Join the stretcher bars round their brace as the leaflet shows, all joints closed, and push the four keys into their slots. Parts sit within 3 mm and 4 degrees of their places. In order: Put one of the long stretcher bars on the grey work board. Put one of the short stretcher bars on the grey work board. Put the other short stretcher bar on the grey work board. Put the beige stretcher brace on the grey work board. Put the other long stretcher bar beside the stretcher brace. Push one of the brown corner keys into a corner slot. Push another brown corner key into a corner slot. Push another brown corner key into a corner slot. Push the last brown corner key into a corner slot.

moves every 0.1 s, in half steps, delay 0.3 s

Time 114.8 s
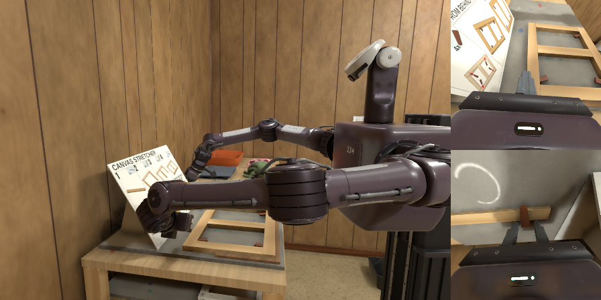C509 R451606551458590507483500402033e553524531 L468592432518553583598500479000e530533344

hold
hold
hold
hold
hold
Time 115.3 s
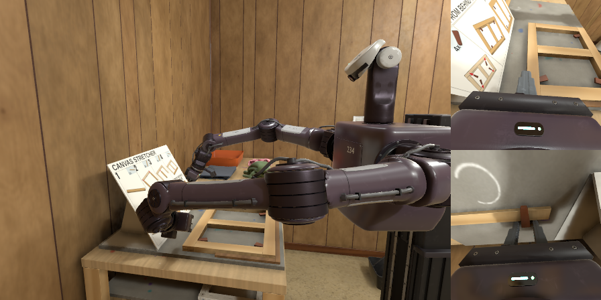C509 R451606551458591507483500402021e553524531 L468592432518553583598500479000e530533344

hold
R505470497500496500500 L506500523496498501500
R505444497500490500500 L508500548491494502500
R507438496500480500500 L510500572487492502500
R509446492500468500500e497490495 L509502582484492504500
R510448488500462500500e497492495 L509506586484492504500
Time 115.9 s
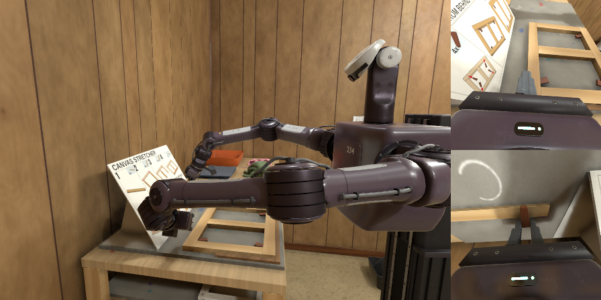C509 R451601551458590506485500401018e553523531 L468592436517555582598500480000e530533345

R513450485500462500500 L509514582484490504500
R518450476500464500500 L509532561485490502500
R523454471500464500500 L506548535487492502500
R528462469500464500500 L504550514493494502500
R531468466500464500500 L501538502
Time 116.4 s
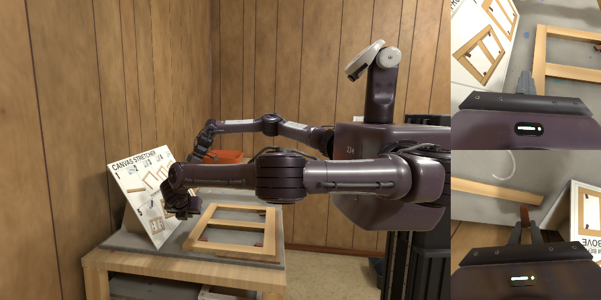C509 R453587549458590493517500401018e556518532 L470595459509567574599500488000e528531360

R532474462500462500500 L503520497
R535480460501462498500
R537488459501464498500
R536490457500464500500
R536494457500462500500
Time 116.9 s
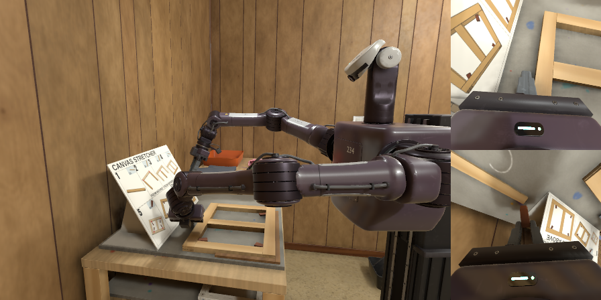C509 R460578540463590479550500414018e561513535 L470605462506570571600500492000e528536366

R535498458500462500500
R535500458500464500500
R536498457500464500500
R538498457500462500500
R538498457500462500500
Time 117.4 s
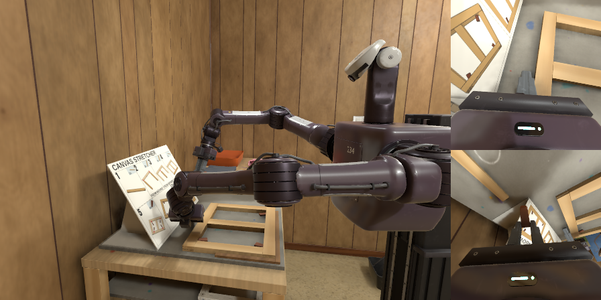C509 R470577529473591467577501437018e564510536 L470605462506570571600500492000e528536366

R536498457500464500500
R536498457501464498500
R536498457501462498500
R536498457500462500500
R535498458500464500500
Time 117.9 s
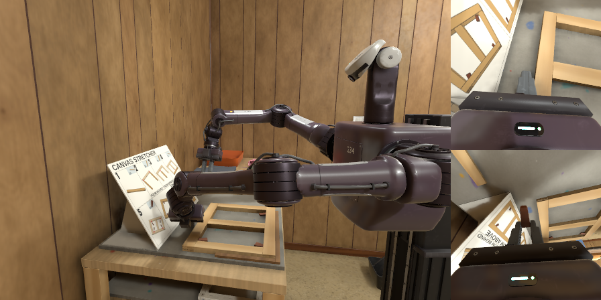C509 R479577517486591460595501468018e566508537 L470605462506570571600500492000e528535366

R535498458500464500500
R535498458500462500500
R538500457500462500500
R536504457500464500500
R535508458501464498500
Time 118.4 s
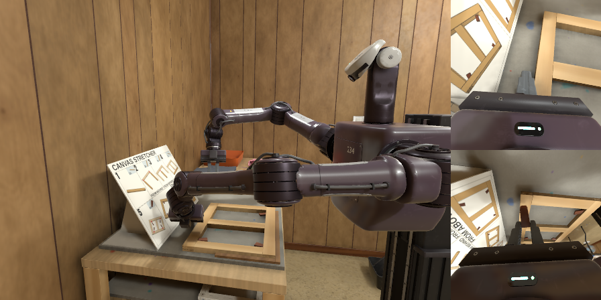C509 R488577506501591458600501504018e565505535 L470605462506570571600500492000e528535366

R535512460501462498500
R532518462500462500500
R529526465500464500500
R526532468500464500500
R523538473500464500500
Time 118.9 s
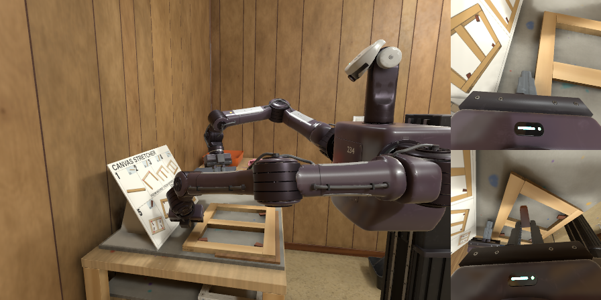C509 R497580495516591461592500539018e562502531 L470605462506570571600500492000e528535366

R520542477500464500500e467500469
R516546482500464500500e465500464
R512548487500464500500
R506548493499464502500
R504546495499468502500e463526470
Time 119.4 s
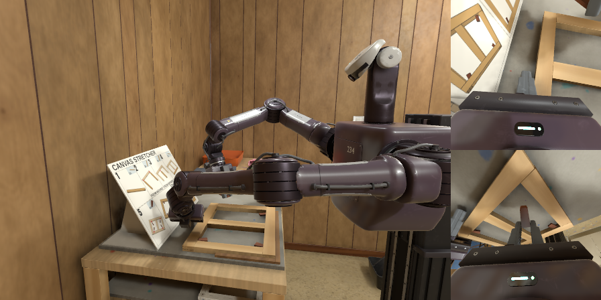C509 R503591488529591469573500569018e556502525 L470605462506570571600500492000e528535366

R505544497500480500500e470532481
R504540499502490501500
R502522499
hold
R503498497
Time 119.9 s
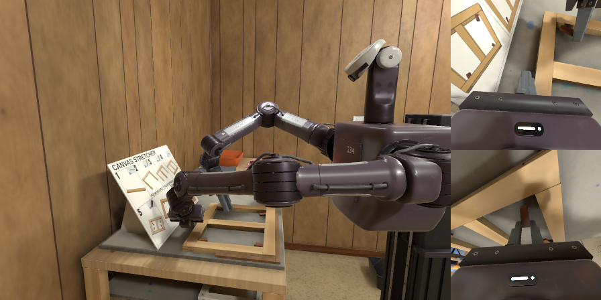C509 R504604487537590478551500586018e548506518 L470605462506570571600500492000e528535366

hold
hold
R498500499 L511500497
R493500502 L518500495
R491500503 L516498494
R488498505 L514496494
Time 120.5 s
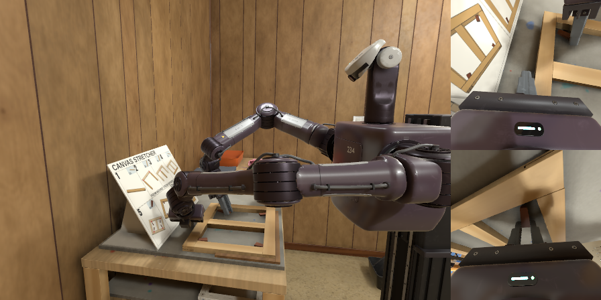C509 R504606487536591479550500586018e547508518 L470605462506570571600500492000e528535366

R484498510
R484498512
R484496510
R484498510500500500500
R488498507
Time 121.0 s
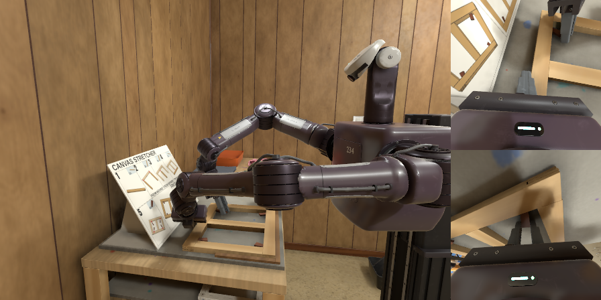C509 R500606489536591479551500586018e545508515 L472605461506570571600500492000e528535363

R493498504
hold
hold
hold
R502496499499500502510
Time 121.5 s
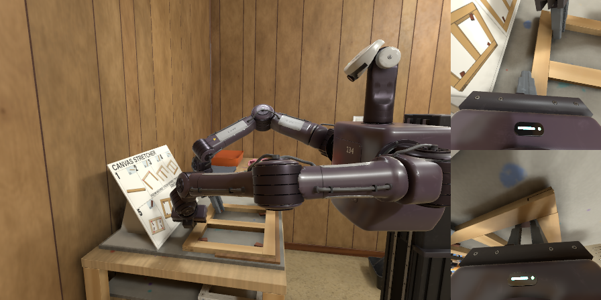C509 R496606491537590478551500586018e542509511 L472605461505570571600500492000e528535363

R502496499500500500507
R502498499502500501500
hold
R505494497
R507474496
R514450494500500500535 L507494498
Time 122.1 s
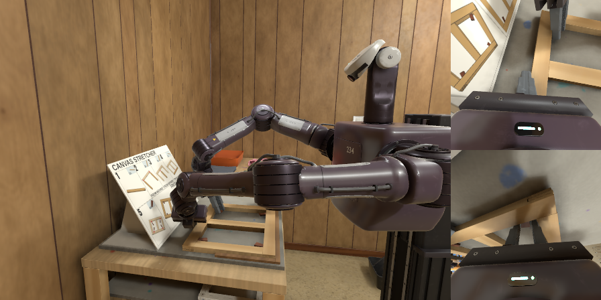C509 R496606491537590478550500586025e542509511 L472605461505570571600501492000e528535363

R526426495 L498476499
R539414501 L490454497500502500540
R555418506 L496428484500502500540
R563432506 L512412466500500500540
R557448505 L523414444500500500540
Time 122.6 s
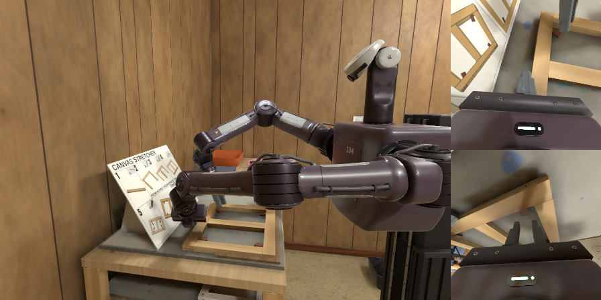C509 R498596491537591479550500586025e546503513 L472603461506570571600500492000e528534363

R544462501 L530426428500500500540
R523480499 L531434424500500500540
L530438428501500498533
R502498499 L526448441
L522460456e514492467
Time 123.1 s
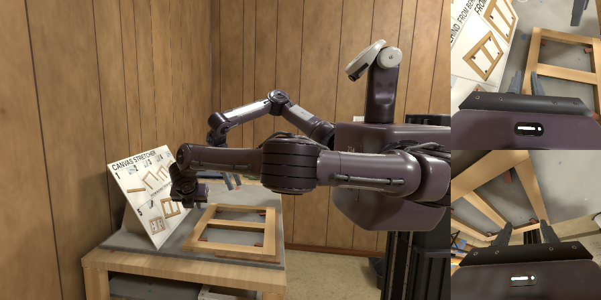C509 R512579493536591478550500586060e559493522 L475582451506570571600501491027e530523349

L514478475
hold
L502500499
hold
hold
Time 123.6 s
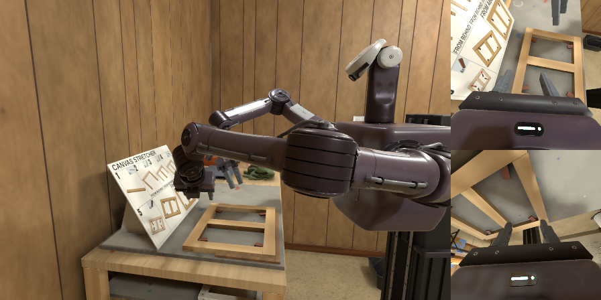C509 R513579493537590479550500586060e559493522 L481570437506570571600500492060e535519335

hold
hold
hold
hold
hold
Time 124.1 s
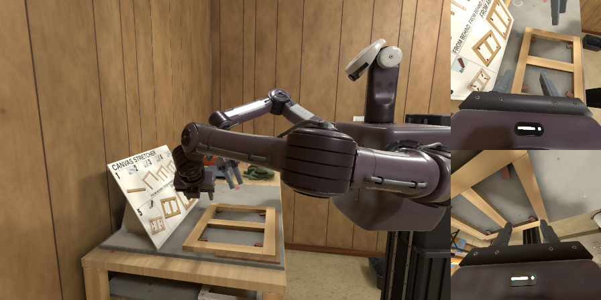C509 R513579493537590479550500586060e559493522 L481570437506570571600500491060e535519335

hold
hold
hold
hold
hold
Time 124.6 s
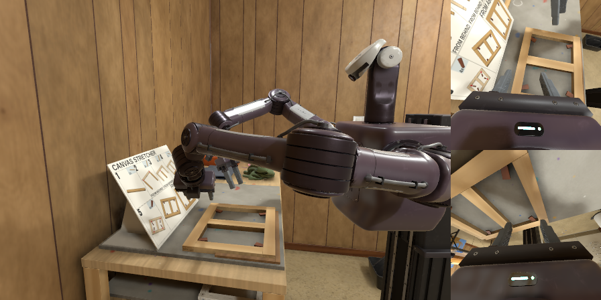C509 R513579493537590479550500586060e559493522 L481570437506570571600500491060e535518335

done
